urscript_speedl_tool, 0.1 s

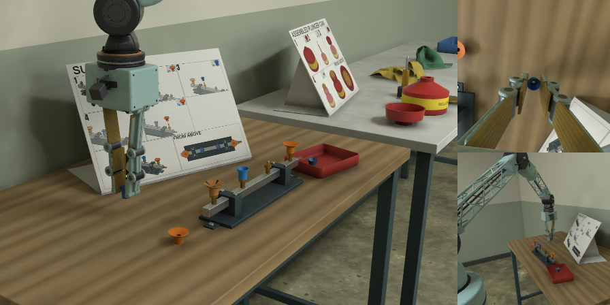R -203 452 1136, -1 100 0, -83 -1 56, 24. Base. Camera 1370, 0 32 95, 100 -1 0

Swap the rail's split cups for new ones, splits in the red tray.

speedl(in_tool([-0.187, -0.130, -0.088, 0.00, 0.00, 0.00]), a=5)
rq_move(255)
set_base([0.000, 0.000, 0.00])
